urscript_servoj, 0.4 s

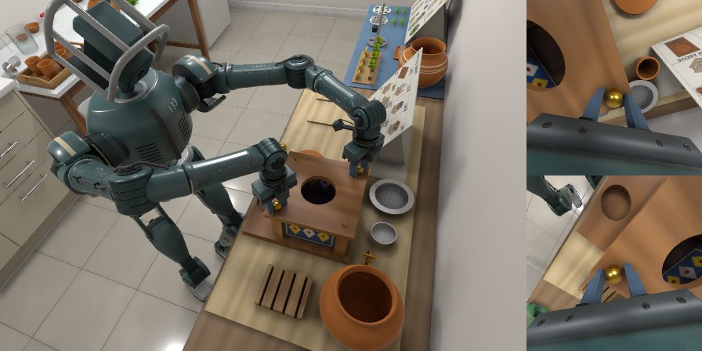R joints 111 -3 -110 72 -63 78 85, 467 73 188, 1 0 -100, 29 96 0, 36. L joints 94 40 -87 62 -90 97 -170, 583 314 188, 0 0 -100, 23 97 0, 36. Torso joints 388. Base. Camera 823 -297 955, -46 43 -78, 76 64 -9
servoj([1.9442, -0.0492, -1.9211, 1.2576, -1.0988, 1.3592, 1.4795]) # right
rq_move(172) # right
servoj([1.6424, 0.6916, -1.5167, 1.0879, -1.5677, 1.6851, -2.9754]) # left
rq_move(172) # left
set_torso([0.388])
set_base([0.000, 0.000, 0.0000])

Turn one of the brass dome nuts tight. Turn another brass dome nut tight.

servoj([1.8746, -0.0289, -1.8259, 1.2509, -1.1971, 1.4249, 0.6468]) # right
servoj([1.6424, 0.6905, -1.5169, 1.0861, -1.5676, 1.6853, -2.9762]) # left
